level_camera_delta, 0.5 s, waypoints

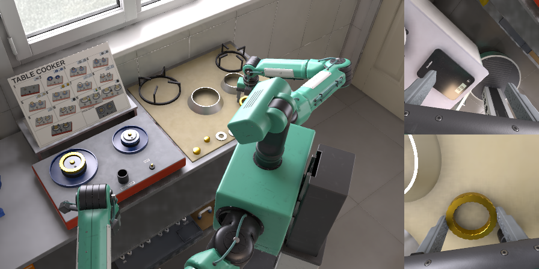R 255 1403 1451, 0 100 0, 96 0 -28, 75. L -233 1105 577, 0 100 0, 36 0 93, 110. Base. Camera 1428, 2 75 66, 100 -3 0

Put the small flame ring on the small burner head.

R471444483500500500490 L500500500500500500500 B500500500
